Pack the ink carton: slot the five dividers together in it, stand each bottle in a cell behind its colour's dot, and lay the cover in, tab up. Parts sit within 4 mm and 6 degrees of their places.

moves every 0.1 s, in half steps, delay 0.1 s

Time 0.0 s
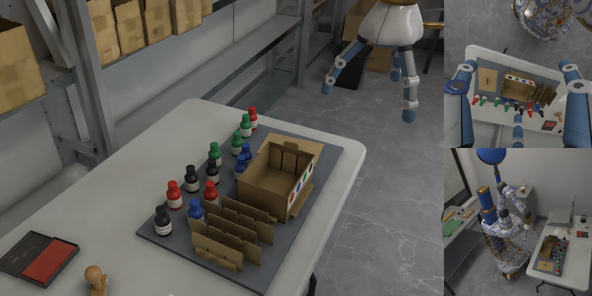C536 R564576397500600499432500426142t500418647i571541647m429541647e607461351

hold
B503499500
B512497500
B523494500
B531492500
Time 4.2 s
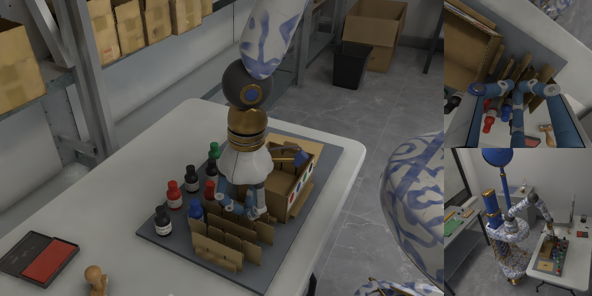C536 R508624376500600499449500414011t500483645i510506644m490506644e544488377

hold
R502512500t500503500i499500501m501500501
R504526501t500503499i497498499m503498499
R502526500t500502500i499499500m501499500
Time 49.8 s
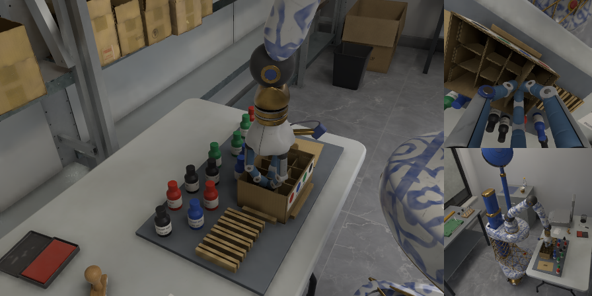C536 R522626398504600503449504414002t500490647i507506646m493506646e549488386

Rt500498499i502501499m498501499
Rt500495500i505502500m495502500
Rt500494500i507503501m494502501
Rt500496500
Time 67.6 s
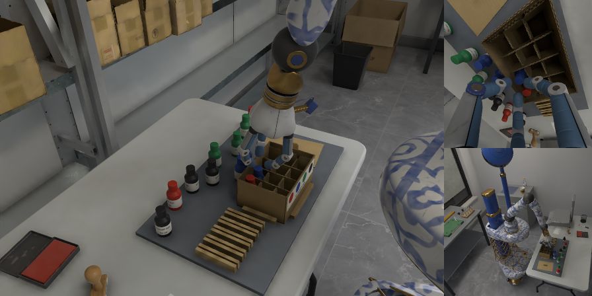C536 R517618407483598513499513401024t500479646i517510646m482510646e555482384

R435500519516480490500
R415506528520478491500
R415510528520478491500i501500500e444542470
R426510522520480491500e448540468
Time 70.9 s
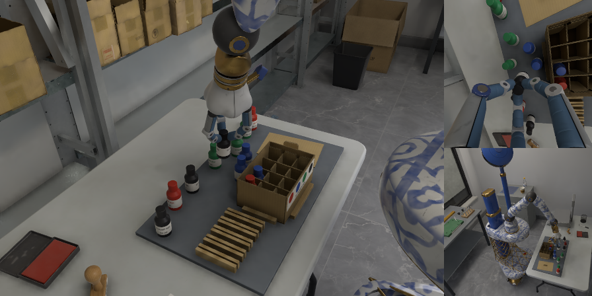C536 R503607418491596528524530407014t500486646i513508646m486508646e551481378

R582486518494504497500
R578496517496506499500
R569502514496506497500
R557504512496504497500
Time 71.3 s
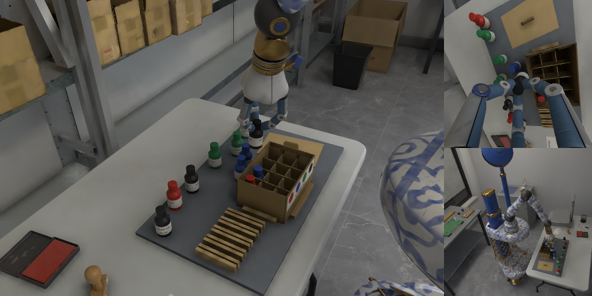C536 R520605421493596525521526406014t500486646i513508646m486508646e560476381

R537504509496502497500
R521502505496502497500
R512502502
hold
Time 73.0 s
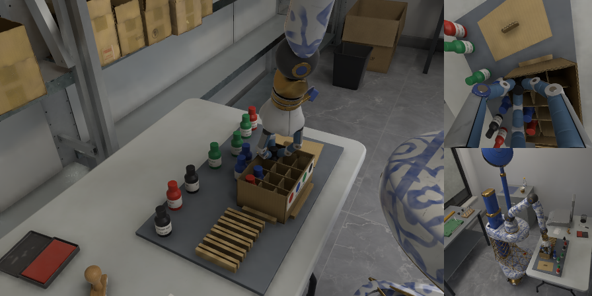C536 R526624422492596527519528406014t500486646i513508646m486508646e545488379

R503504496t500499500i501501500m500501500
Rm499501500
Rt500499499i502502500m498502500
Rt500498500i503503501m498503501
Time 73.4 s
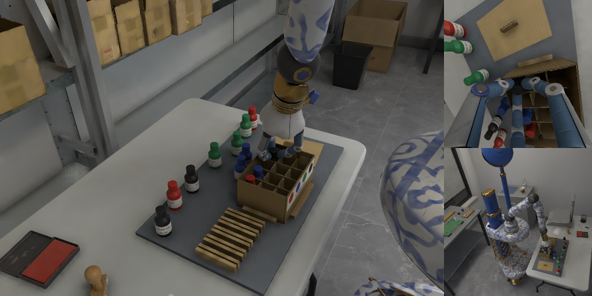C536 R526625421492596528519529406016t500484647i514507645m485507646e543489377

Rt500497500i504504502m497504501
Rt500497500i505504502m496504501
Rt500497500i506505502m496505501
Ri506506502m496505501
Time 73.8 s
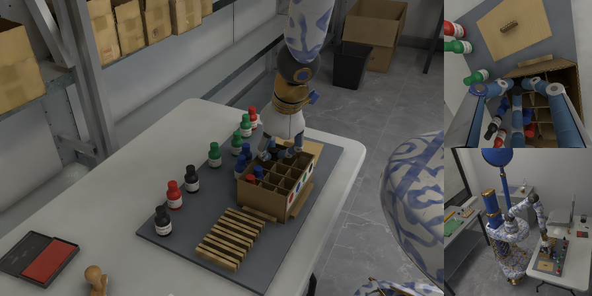C536 R526625421492596528519529406017t500483646i514507645m484507645e543489377

Rt500494501i508507503m494507502
R500492500t500493501i510508503m494507502
R500478500t500492502i511508504m493508503
R498470500502500500500t500494502i506504502m497504502
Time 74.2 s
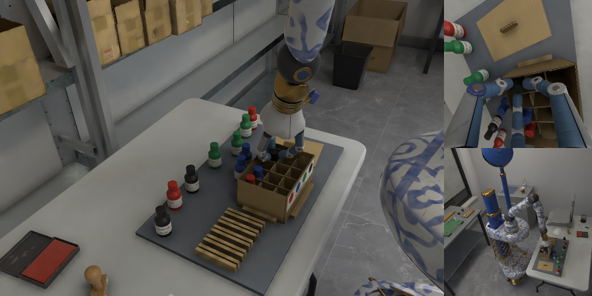C536 R527624421493596528519528406026t500480645i518511646m481511646e544488377

R498466502500502500500t500496502i498498500m501498500
R488474514495506503500t500501500m503497499
R473484533491510509500t500503499i496497499m503497499
R452494552486512512500
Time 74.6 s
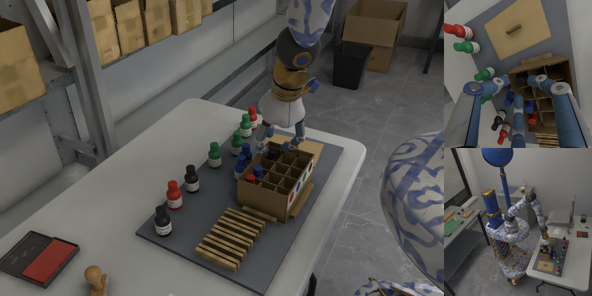C536 R524618423491596526515527405033t500475647i521513647m479513647e552483384

R437500570484514514500
R439504572484514516500t500501500e543540597
R449506561484514516500
R462506543488512512500
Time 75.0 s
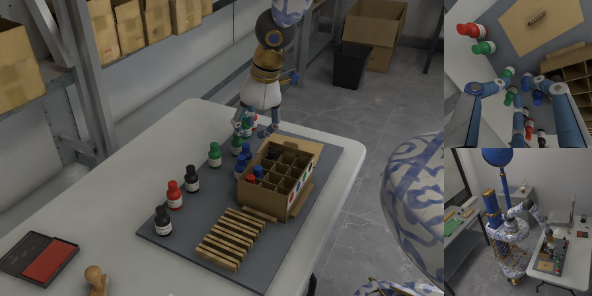C536 R512618437484597516503517401030t500477646i520512647m481512647e562491404

R476506527493508509500
R488504512
hold
R500502500500500502500
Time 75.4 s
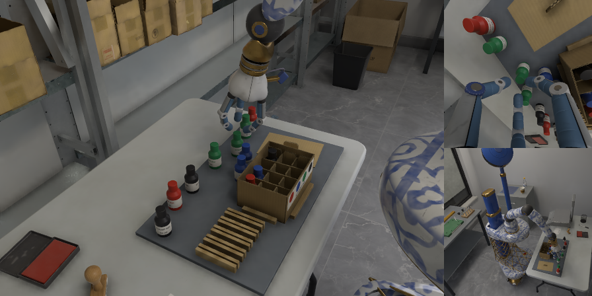C536 R507619442480597512497512401029t500477646i520512647m481512647e563494409

hold
hold
hold
R500514498
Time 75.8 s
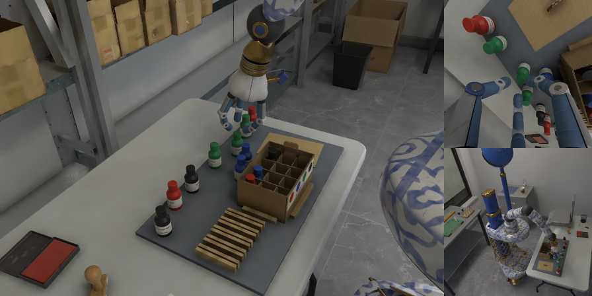C536 R507619442479597512497512401029t500477646i520512647m481512647e564494409

R500528498t500502500i498498500m502498500
R500530500t500502499i497498499m503498499
R500522500t500506498i492495497m508495497
Rt500501500i499499500m501499500
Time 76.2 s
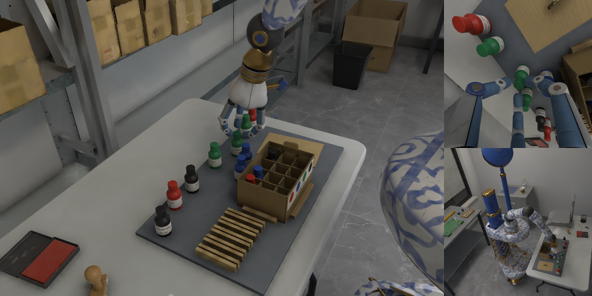C536 R507625442479597512497512401025t500479646i518510646m483510646e561498410

R500502500t500503499i495497498m504497498
Rt500506498i492496496m508496496
Rt500509496i489494494m511494494
hold
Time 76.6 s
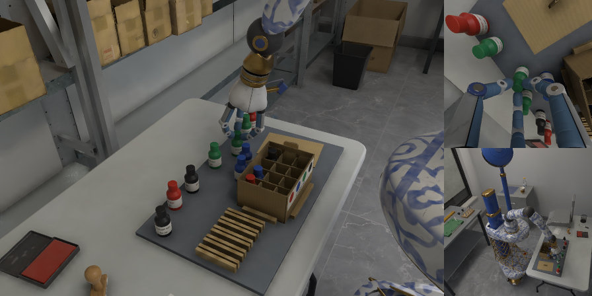C536 R507626442479597512497512401016t500483645i513507644m487508644e561498410

R500490500
R500474500t500507497m509494496
R500458498i490495495
R500448498
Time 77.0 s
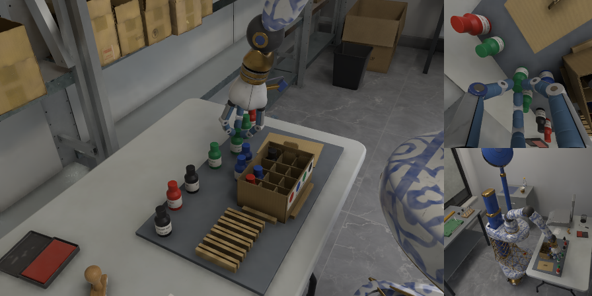C536 R507622442479597512497512401015t500483645i513507644m487507644e563495409

R505440495
R511440481498500498500
R520450462
R528464443497500495500
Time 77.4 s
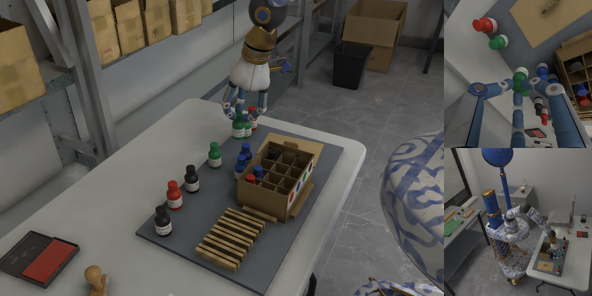C536 R509609438480597512497512401015t500483645i513507644m487507645e569485404

R536476432497498495500
R539486427497498495500
R536496430
R531502442497500495500
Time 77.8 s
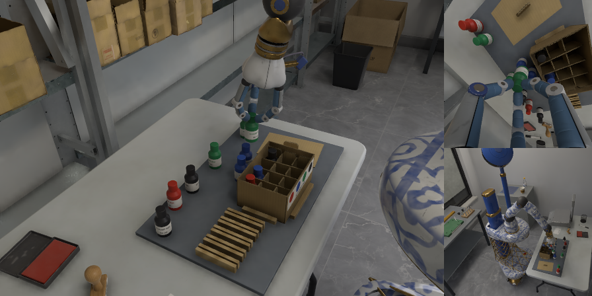C536 R516605423482598510498510401015t500483645i513507644m487507645e571477395

R522502457
R516502472498498498500
R508502485498498498500
R503502494
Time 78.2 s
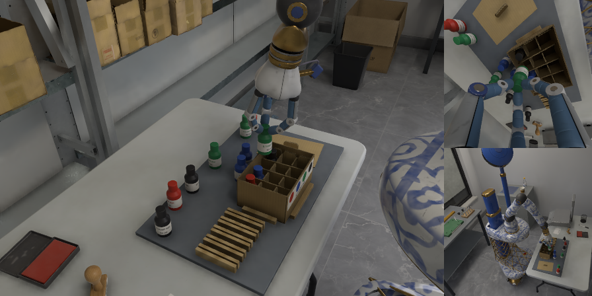C536 R521605415484598509499509400015t500483645i513507644m487507645e571475391

hold
hold
hold
R500512498504500503500
R501524496505500505500
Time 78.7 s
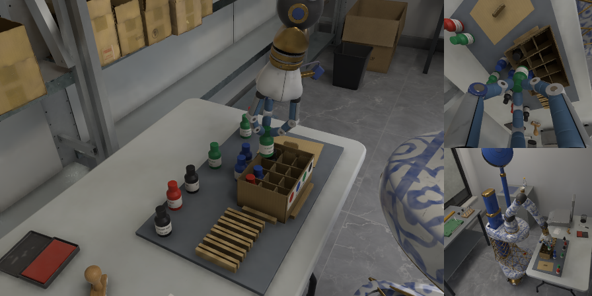C536 R521606415484598509499509400015t500483645i513507644m487507645e570475391

R501532496
R502538500
R500544500502500502500
R500548498
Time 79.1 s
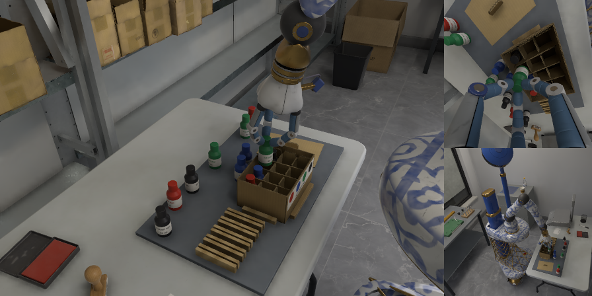C536 R521614414482598511499511401015t500483645i513507644m487507645e563480392

R502546498502500502500
R504538501503500505500i491495496m509494495
R504528499503500505500
R502518498t500506498i493496497m507495496
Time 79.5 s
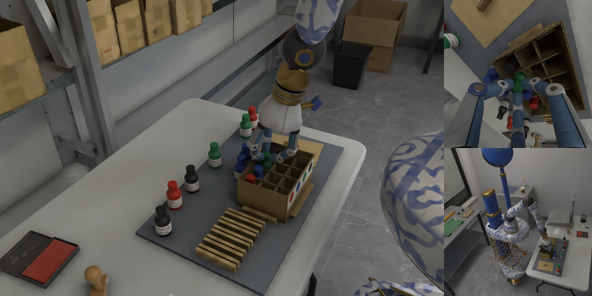C536 R522623414480597513499513401015t500483645i513507645m487507645e555485391

R500508500502500502500t500502499i498499499m502498499
R500502498t500499500i500500499m499500500
R502500498i501501500m499501500
hold
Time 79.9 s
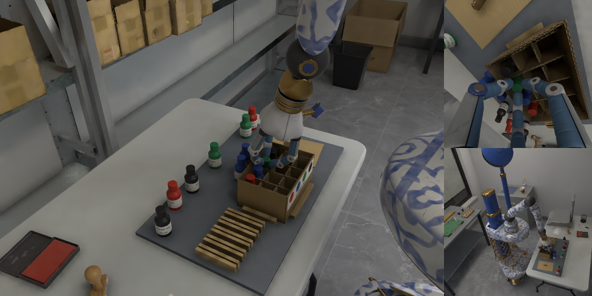C536 R522625414478597513498513401017t500482645i514507645m486508645e553486390

hold
Rm501500500
R500498500t500499500i501500500m500501500
R500488500
R500476500m499500500
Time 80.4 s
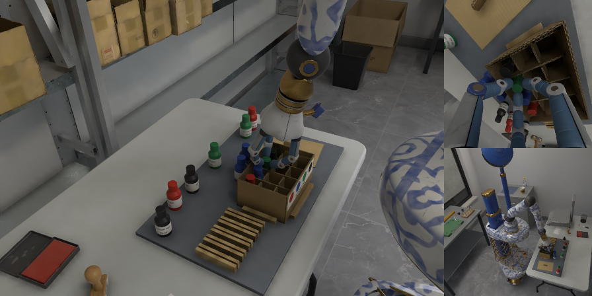C536 R522625414479597513498513401018t500481645i514508645m486509645e553486390

R500470500i502501500m497501500
R498468500498502498500t500498501i503502501m496502501
R484474496493510493500i503503501
R467480491488516488500t500497501i503502501m497501501
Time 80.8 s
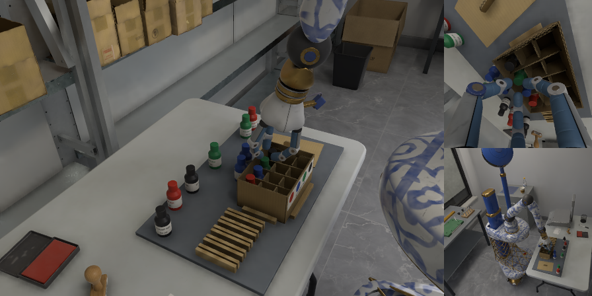C536 R521618414480597513497513401023t500480646i517509645m483510645e560481390

R444488484484520486500m498501501
R428496478482524483500e472530514
R417502472480526483500e454544508
R411504469480524483500e448554509
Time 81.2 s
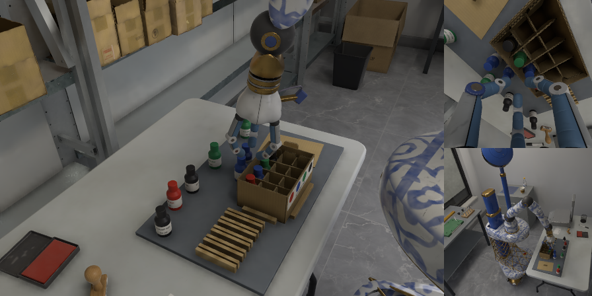C536 R509616410493600503481502402028t500478646i519511646m481511646e555487393

R411506471482524483500
R413508473482524483500
R415510474482524483500
R417510474482524485500
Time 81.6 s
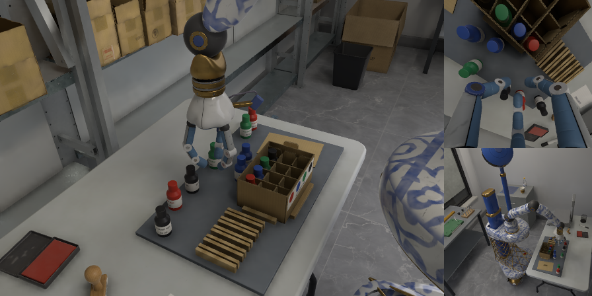C536 R489618403506599489463492408028t500478646i519511646m481511647e542503394

R426510477482524485500
R440508483484524486500
R459506490487518490500
R477504495491512493500
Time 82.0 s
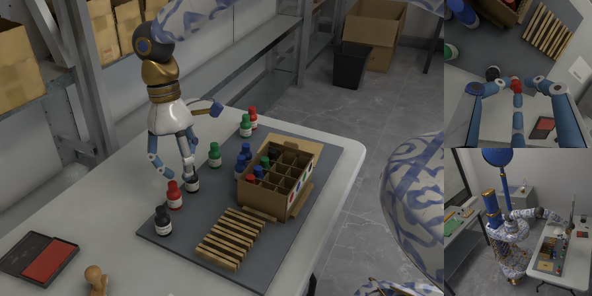C536 R475619398515596474446486417028t500478646i519511646m481511647e533521394

R490500499
R496500499
hold
hold
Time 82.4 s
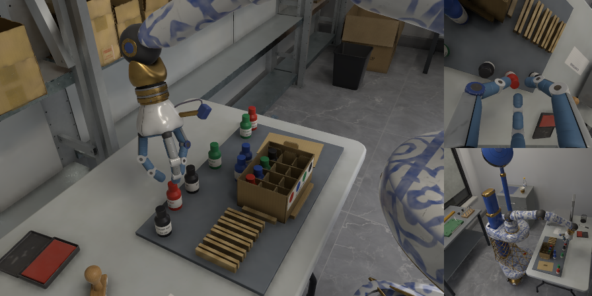C536 R473620397516594471442485420028t500478646i519511646m481511647e532524393

hold
R500516502
R500530502t500502500i499500501m502499500
R500530502t500502499i498499499m503498498
R500522500t500506498i493496497m508496497
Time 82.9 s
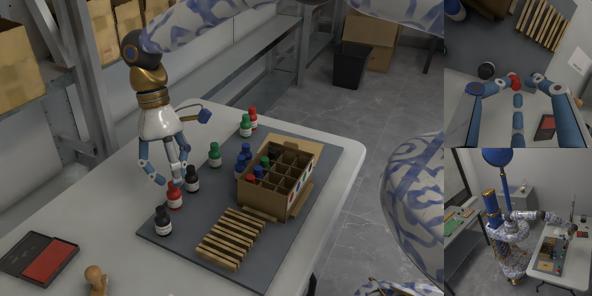C536 R473624397516594471442485420027t500478646i519511646m481511647e531528394

R500512500t500501500i499499500m501500500
Rt500503499i496498499m504498499
Rt500506498i492496497m507496497
Rt500509496i488493494m511493494
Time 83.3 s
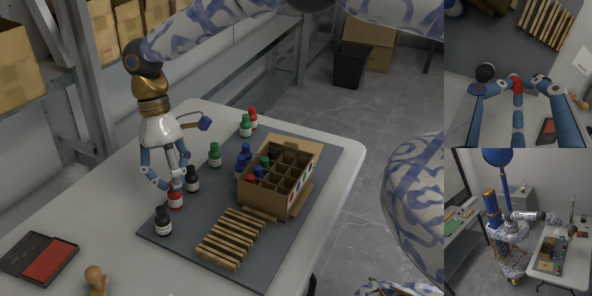C536 R473626397516594471443485420019t500482645i515509645m486509645e531529394

Rm510494495
R500496500m510494495
R500486500i491495496
R504474499
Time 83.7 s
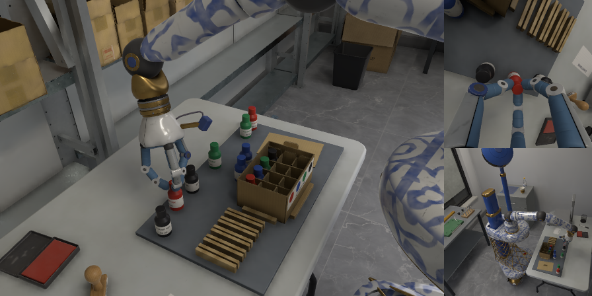C536 R473626397516594471443485420015t500483645i513507644m487507645e531528394

R518460499500504500500t500508497
R535452497502506500500
R558448492502508502500
R578448491502510500500
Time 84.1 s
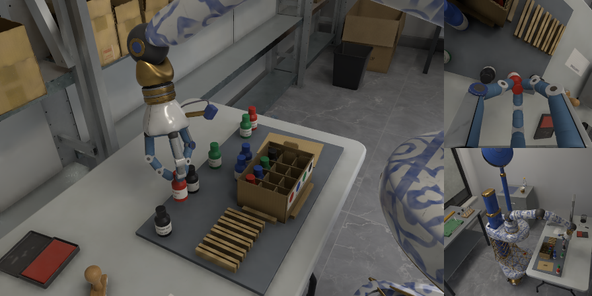C536 R478617397514595472440486421015t500484645i513507645m487507645e538512395

R592450491502510500500
R596454490502510500500
R597464488502510500500
R599476488502508498500
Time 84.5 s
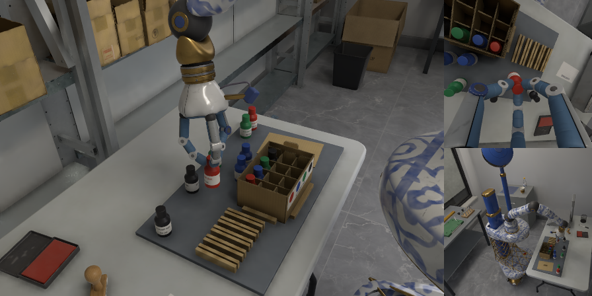C536 R498607394510596473434486426015t500484645i513507645m487508645e552490395

R597490488502508498500
R592498489502510500500
R580502491502510500500
R566504493502508498500
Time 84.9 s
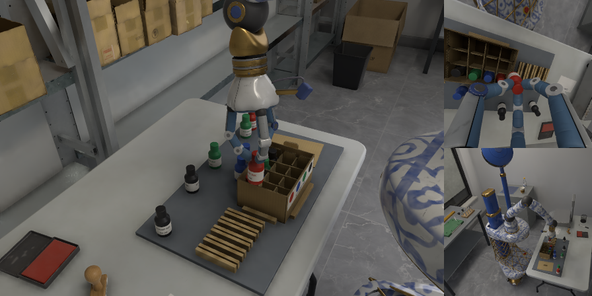C536 R519605392507596474429487431015t500484645i513507645m487508645e564480392

R545504494502506498500
R527504496502504498500
hold
R502500500
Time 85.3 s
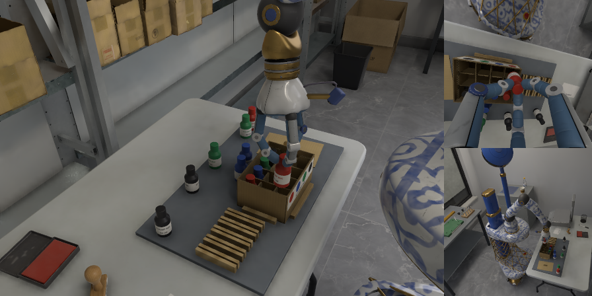C536 R527606391507597476426489434015t500484645i513507645m487508645e566477391

hold
hold
R500512500502500498500
R498522498505500497500
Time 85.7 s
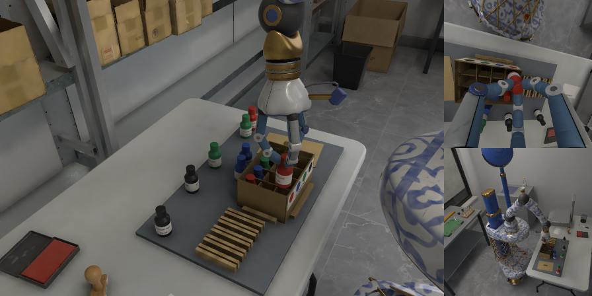C536 R527607391507597477426490434015t500484645i513507645m487508645e565478391

R498532498
R500540500
R500546502
R500548502498500500500
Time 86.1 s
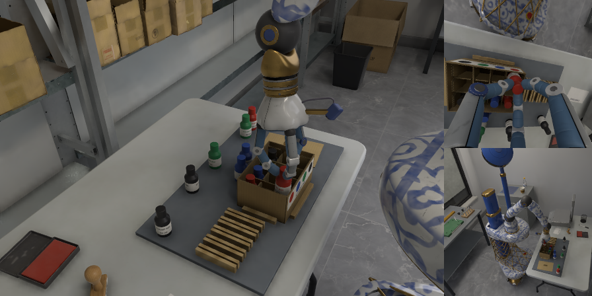C536 R527616391509597478426491434015t500484645i513507645m487508645e560483394

R499544504494502497500
R499536506490502497500
R499524504492500499500
R500516502t500506497i493496496m507495496
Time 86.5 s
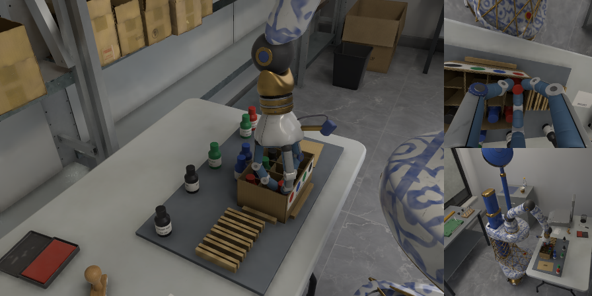C536 R527624391510595472425489435015t500484645i513507645m487508645e557491400

R500508502t500502499i498499499m502498499
R500502502t500499500i501500500m499500500
R500502502t500498500i501500500m499501500
Ri501500500
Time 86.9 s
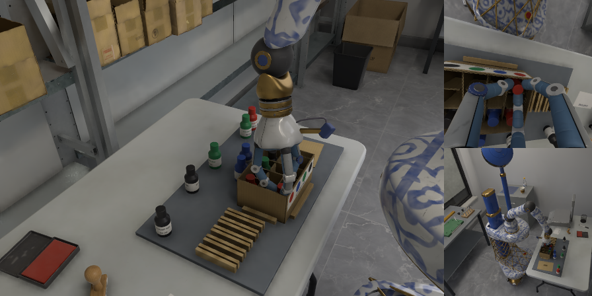C536 R527625392510595472425489435017t500483645i514508645m486508645e556492401

hold
hold
Rt500499501
Rm499499500
hold
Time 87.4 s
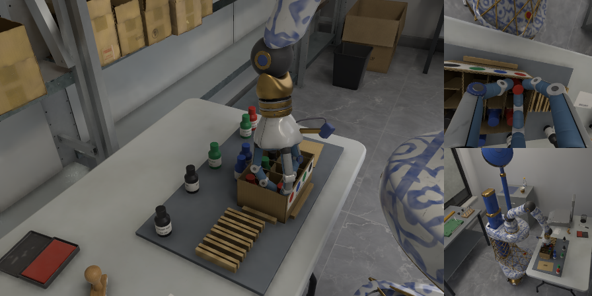C536 R527625392510595472425489435018t500483645i514509645m486509645e556492401

R500500500t500497501i502500500m498500500
R502490500m498500500
R502478500t500497501
R500470500i502501500m498501500
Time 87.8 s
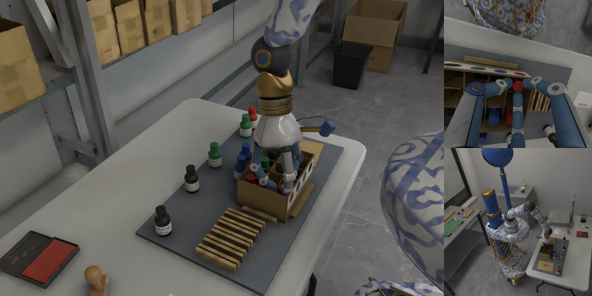C536 R527622392510596472425489435021t500480646i516509645m484509645e558490400

R498468502i502502501m498502501
R490472513503504496500t500499500i502502501m498502501
R480482525507508493500i502502501m498502501
R465492544509510491500t500498501i502501501m498501501
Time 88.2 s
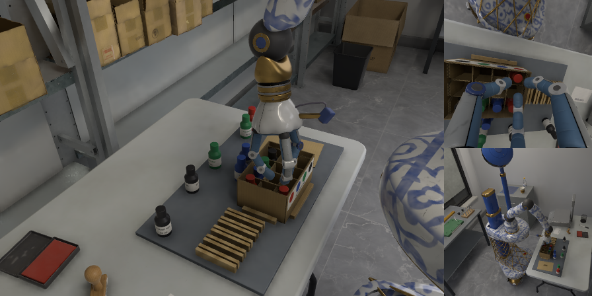C536 R525617395512596474423492437026t500479646i518510646m482510646e558487398

R455500560511510492500
R448506567513512492500e458534494
R448508567513512492500
R453508560514510490500
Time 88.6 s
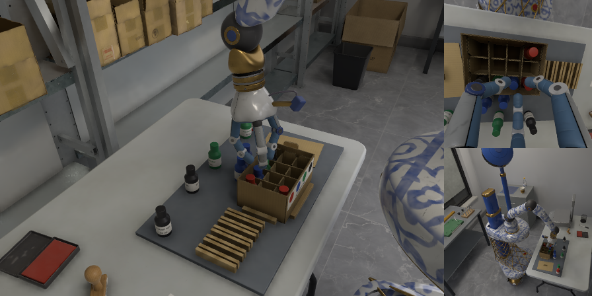C536 R514618409516597481417503444028t500477647i519511646m481511646e551494397

R463508549513510492500
R475508535511508493500
R485504520507506497500
R493502509
